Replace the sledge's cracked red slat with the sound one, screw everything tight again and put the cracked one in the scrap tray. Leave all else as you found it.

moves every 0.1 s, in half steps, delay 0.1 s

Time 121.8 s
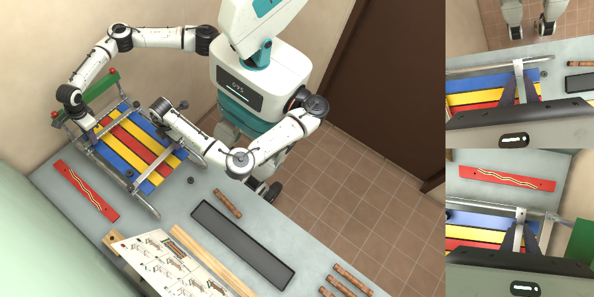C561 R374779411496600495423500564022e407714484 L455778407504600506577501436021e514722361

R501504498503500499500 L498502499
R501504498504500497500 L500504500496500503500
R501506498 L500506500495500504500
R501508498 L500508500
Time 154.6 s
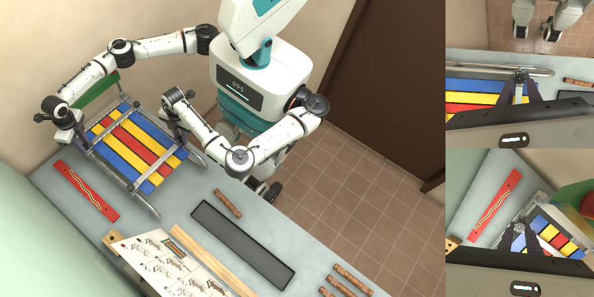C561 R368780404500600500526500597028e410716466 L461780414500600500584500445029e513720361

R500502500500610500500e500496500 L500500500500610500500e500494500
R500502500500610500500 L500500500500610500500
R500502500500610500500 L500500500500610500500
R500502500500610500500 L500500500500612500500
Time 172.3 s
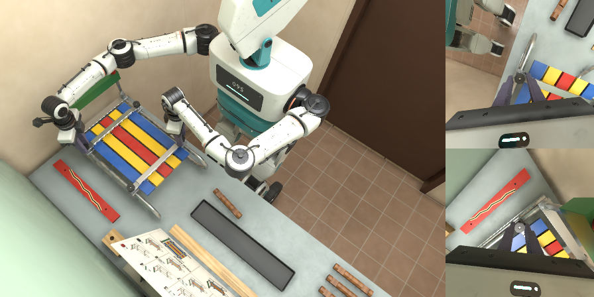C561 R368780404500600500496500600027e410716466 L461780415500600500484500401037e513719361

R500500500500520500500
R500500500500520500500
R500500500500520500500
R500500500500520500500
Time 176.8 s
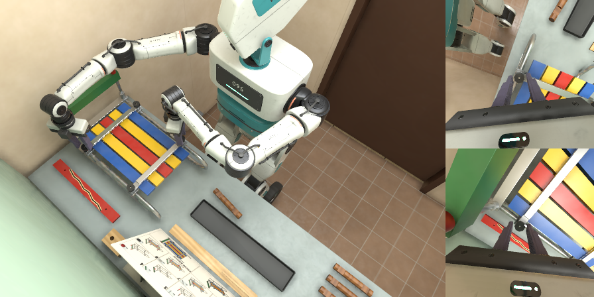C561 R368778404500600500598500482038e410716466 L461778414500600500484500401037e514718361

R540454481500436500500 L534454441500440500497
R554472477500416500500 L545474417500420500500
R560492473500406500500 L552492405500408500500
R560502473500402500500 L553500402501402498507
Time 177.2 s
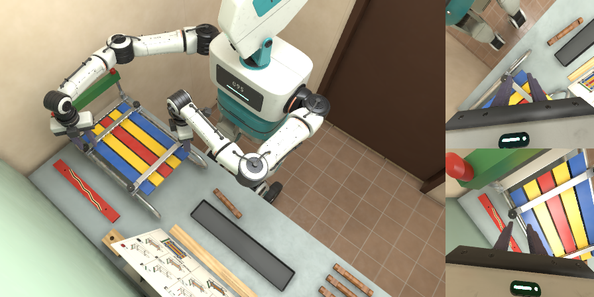C561 R377769400500600500594500534038e410711466 L469769400499600500533500406039e522714352

R561500472500400500500e501496494 L554502400501400498500
R561500472501400498500e504494488 L555502403499400497500
R563500473501400498500e504498484 L555500403499402497500
R563502473501402498500e504502484 L553500402499402497500e589494466
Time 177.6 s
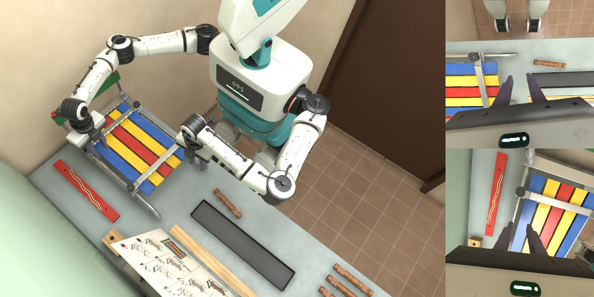C561 R390769393500600500545500589038e411711466 L481769378499600500589501454038e540715339

R561500472500402500500e506500485 L554500400501402498500
R561500472500400500500 L553500402500402500500
R561500472500400500500 L553500402498402499500
R560500473501400498500 L553502402499402497500
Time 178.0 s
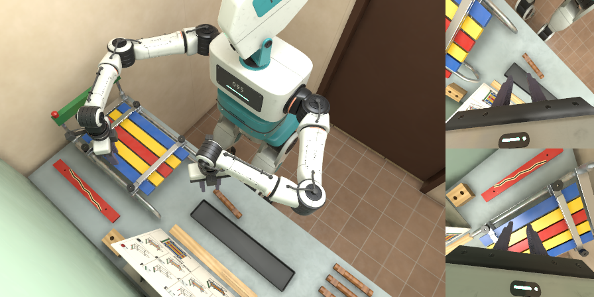C561 R404769387499600500471500596038e412711462 L492769356499600500596501527038e560715332

R560500473501402498500 L553502402499400497500
R563502473500402500500e513496473 L553500402498400499500e568494496
R563502473500400500500e514492471 L553500402500402500500
R561500472500400500500 L553500402500402500500
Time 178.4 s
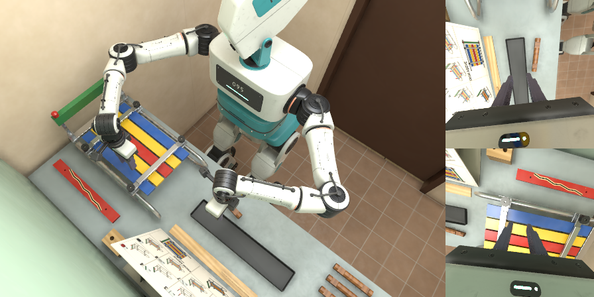C561 R418769381500600500413500550038e414712456 L504769335500600500551500586038e576715331

R561500472500400500500 L555502403498402499500
R561500472500400500500 L552500405498408499500
R561500472500402500500 L547500414500416500500
R560502473500402500500e522498464 L536500433500432500500
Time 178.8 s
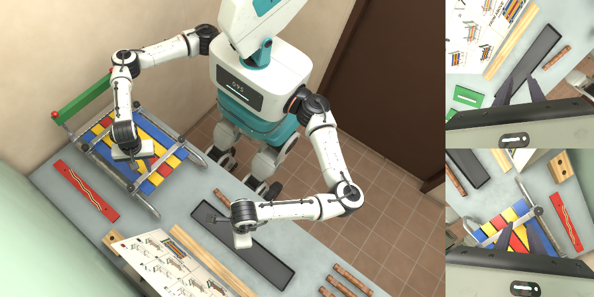C561 R431769375500600500403500476038e418712449 L516769314499600500481500598038e587716331

R560502473501402498500e524496465 L525500454498454499500
R557500474500404500500e524494468 L512500477498476499500
R555500475498412499500
R543500480498432499500 L500500500
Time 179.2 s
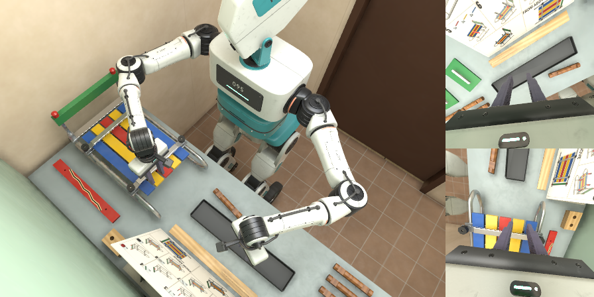C561 R444769369499600500444500417038e423711441 L520769305500600500453499588038e589716332

R527500487500454500500
R513500493500476500500
hold
R500500500
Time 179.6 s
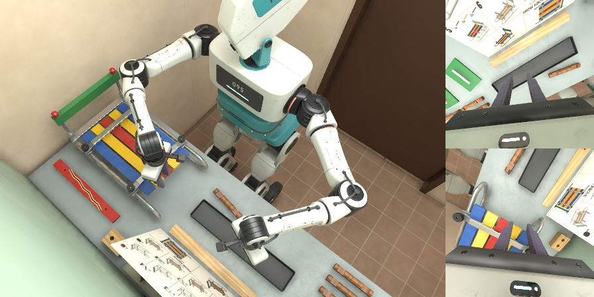C561 R449769366500600500470500404038e426712437 L520769305500600500453500588038e589716332

hold
R500500500500500500500
B500500494
B500500484
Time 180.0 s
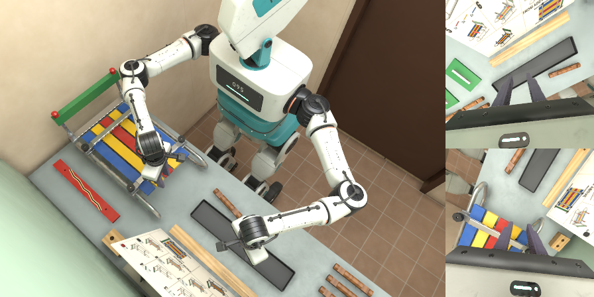C561 R449769366500600500471500404038e426712437 L520769305500600500453500588038e589716332

B500500472
R497500501 L497500501 B500500462
B500500452
R499500502 L497500501 B500500444
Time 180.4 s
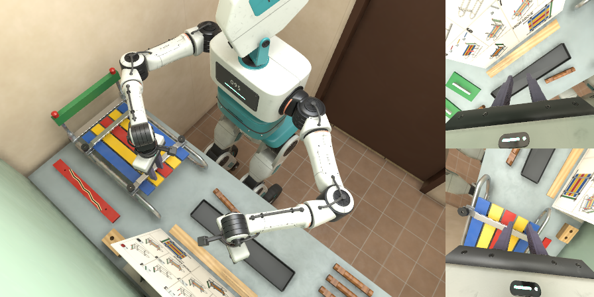C561 R443769373500600500463500407038e425712446 L508769307499600500460500592038e579716328

B500500436
R499500502 B500500430
R499500502 B500500426
B500500424
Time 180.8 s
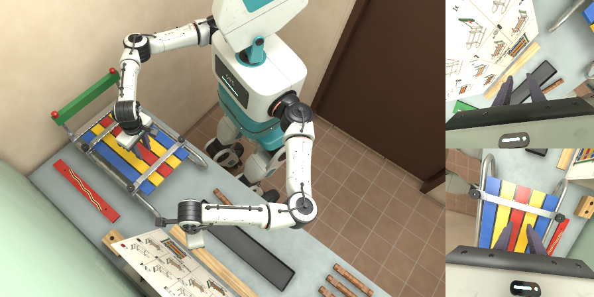C561 R426769397500600500444500417038e425712468 L476769317500600500481500598038e554716323

B500500423
B500500424
B500500426
B500500431
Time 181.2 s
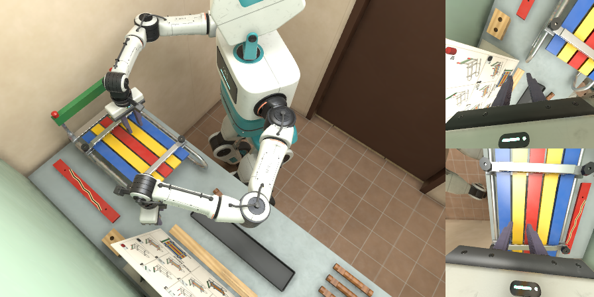C561 R415769425500600500426500433038e430712495 L445769336500600500505500600038e522716323

B500500437
B500500444
B500500452
B500500462
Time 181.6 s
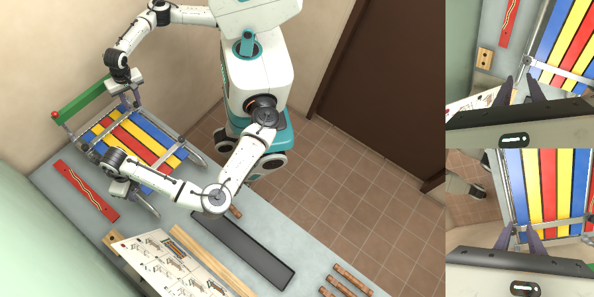C561 R411769448500600500415500448038e440712515 L424769355500600500523500597038e496716329

R501500498 L501500498 B500500473
B500500484
R500500496 L502500496500500500500
hold
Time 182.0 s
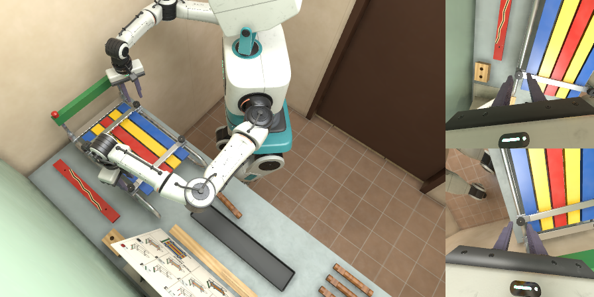C561 R411769457500600500411500454038e445712523 L417769364500600500530500595038e485716333

hold
hold
hold
R498514499500492500500 L501510498500486500500
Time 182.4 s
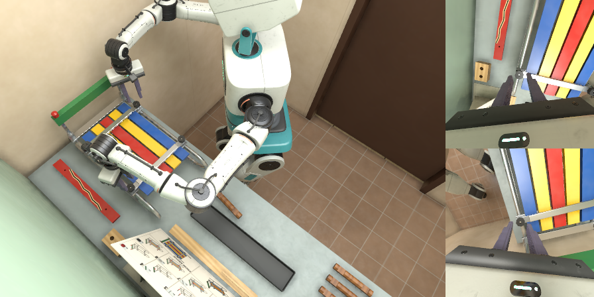C561 R411769456500600500411500454038e445712523 L417769363500600500530500595038e485716333

R499528497500486500500 L502522496500474500500
R499536497500484500500 L504534497500468500500
R499538497500488500500 L504538497500470500500
R500534500500494500500 L501536498500482500500
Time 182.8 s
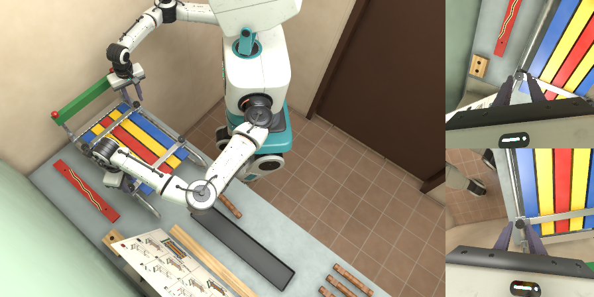C561 R411775456500600500416500445038e445714523 L418775363500600500511500599038e486718332

R500526500 L500528500
R500514500 L500516500
hold
hold
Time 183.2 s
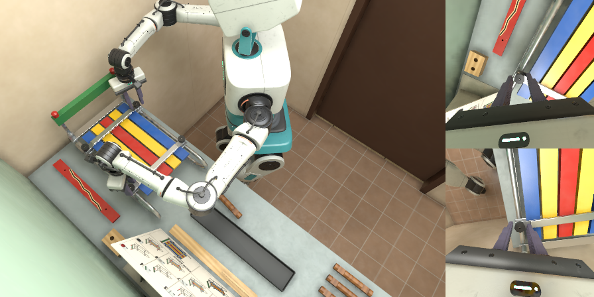C561 R411780456500600500417500444038e445718523 L418780363500600500506500600038e486720332

R500500500500500500482 L500498500500500500482
hold
hold
hold
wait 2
